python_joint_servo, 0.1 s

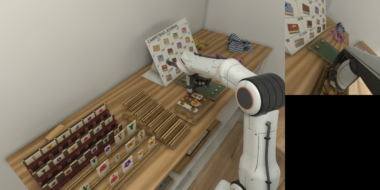R joints 31 13 100 -57 62 64, 521 -396 860, 0 0 -100, -1 -100 0, 0, tips 24 53 154, 26 78 156, 9 64 89, -14 61 79, -31 60 72. Torso joints 325. Base. Camera 92 474 1634, 52 -56 -65, -75 -66 -3
arm.servo_j([0.538, 0.233, 1.751, -0.998, 1.083, 1.121])
arm.gripper.move(0.000)
arm.move_thumb(0.024, 0.053, 0.154)
arm.move_index(0.026, 0.078, 0.156)
arm.move_middle(0.009, 0.064, 0.089)
arm.move_ring(-0.014, 0.061, 0.079)
arm.move_little(-0.031, 0.060, 0.072)
torso.move(0.325)
base.move(0.000, 0.000, 0.000)

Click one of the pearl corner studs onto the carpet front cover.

arm.servo_j([0.537, 0.232, 1.744, -0.995, 1.096, 1.107])
arm.move_thumb(0.026, 0.068, 0.147)
arm.move_index(0.029, 0.064, 0.149)
arm.move_ring(-0.015, 0.061, 0.079)
arm.move_little(-0.031, 0.060, 0.073)
